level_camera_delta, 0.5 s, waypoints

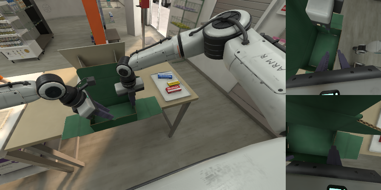R -57 481 371, 4 100 9, 95 -6 32, 0. L -167 442 273, 37 91 21, 61 -7 -79, 36. Base. Head -17 48. Camera 1358, 0 74 67, 100 0 0

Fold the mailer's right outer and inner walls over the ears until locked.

R500504500499500500500 L435500515471419513503 B500500500 E501499
